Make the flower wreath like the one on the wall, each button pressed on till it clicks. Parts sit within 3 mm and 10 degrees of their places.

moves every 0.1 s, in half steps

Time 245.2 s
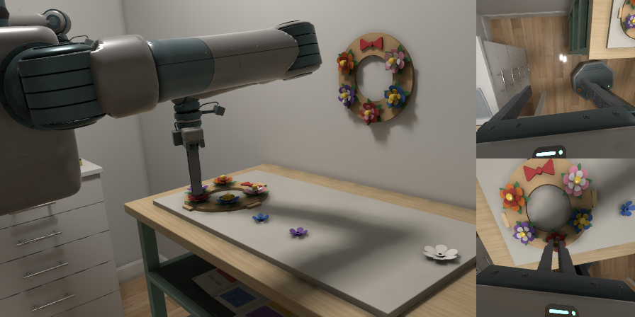C513 R465581531500600500524500403013e525496473 L371528595500600500566500425128e288459577

hold
hold
R501498498
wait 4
R501498496
hold
hold
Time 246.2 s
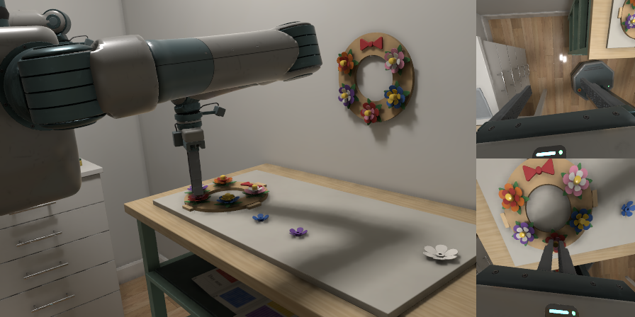C513 R466581531500600500524500403013e525496473 L371528595500600500566500425128e288459577

R501502496
R501508496
R501514496
R501516498
hold
R501514498
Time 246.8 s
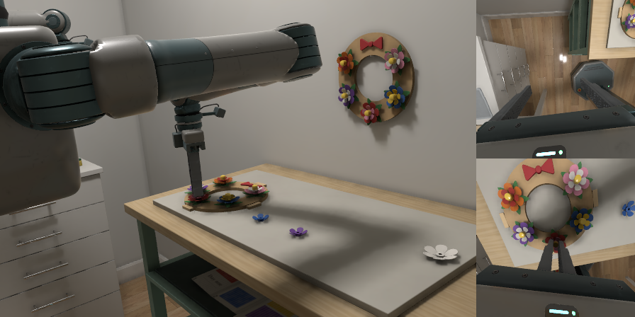C513 R465582531500600500524500403013e525497473 L371528595500600500566500425128e288459577

hold
hold
R501508496
R501502496
R501496496
R501492496
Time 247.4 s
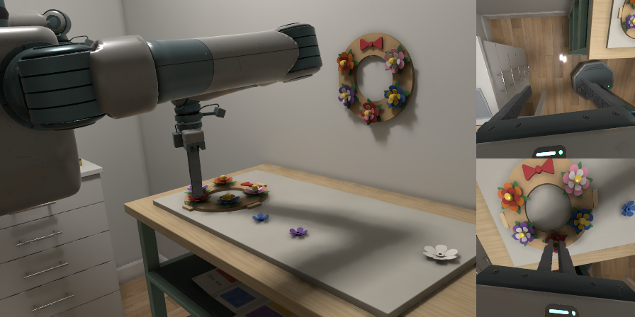C513 R466582531500600500524500403013e525497473 L371528596500600500566500425128e288459577

R501490498
hold
R499492498
hold
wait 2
R499500498
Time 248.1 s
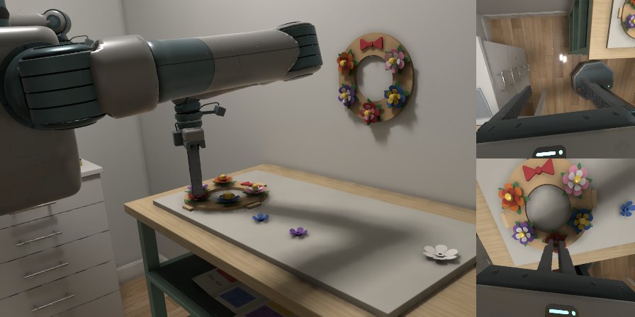C513 R466581531500600500524500403013e525496473 L371528595500600500566500425128e288459577

R499504498
hold
R501502498501500498514
hold
hold
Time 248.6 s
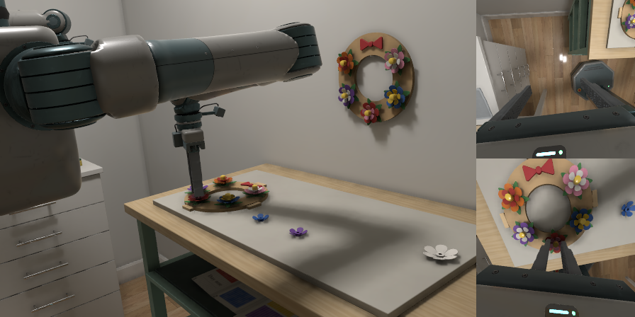C513 R466582531501600500524500403027e525496473 L371528595500600500566500425128e288459577

hold
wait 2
R499484498
R501466498
R509436505
R523418513502500501540
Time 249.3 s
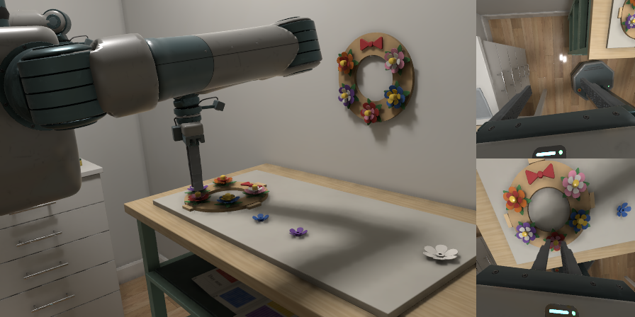C513 R466576532501600500524500403027e525494473 L371528595500600500566500425128e288459577

R548414529502500501540
R568422544499500502540
R586436555499500502540
R596444563500500500540e499474496
R598450563500500500529e495478503
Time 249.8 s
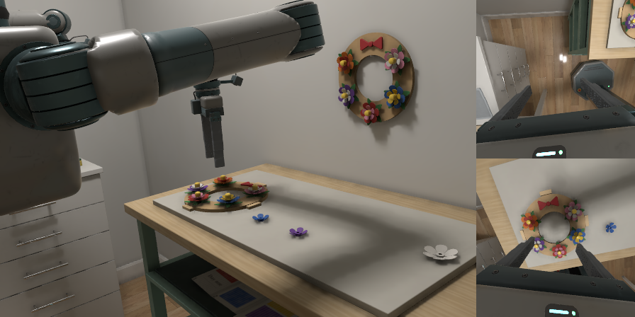C513 R481563541500600500524500403123e526487470 L371528595500600500566500425128e288459577

R594454562
R577460551
R560470537
R535482521
hold
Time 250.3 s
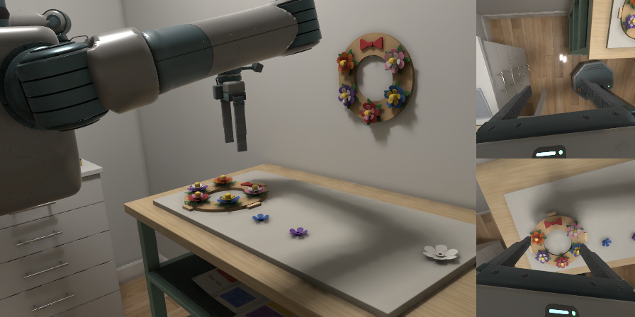C513 R493556550499600500524500403127e525484471 L371528595500600500566500425128e288459577

hold
hold
hold
hold
hold
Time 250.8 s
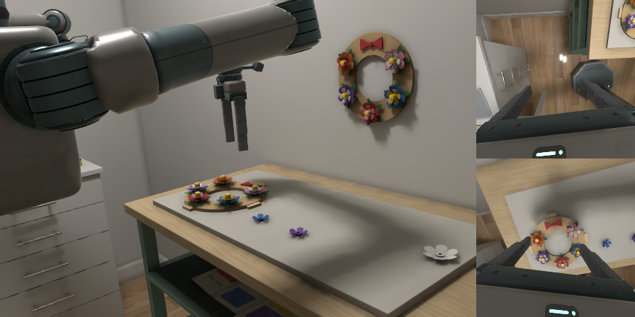C513 R494556551500600500524500403127e525484471 L371528595500600500566500425128e288459576

hold
hold
hold
hold
hold
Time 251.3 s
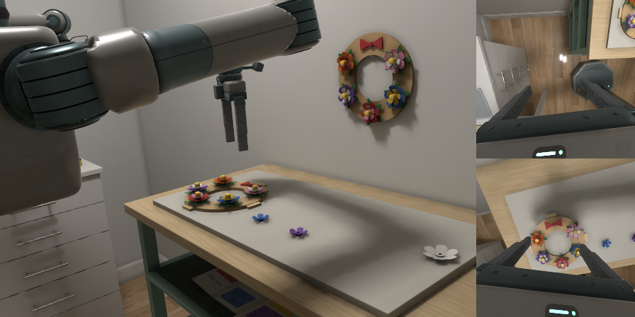C513 R494556551500600500524500403127e525484471 L371528595500600500566500425128e288459577

done
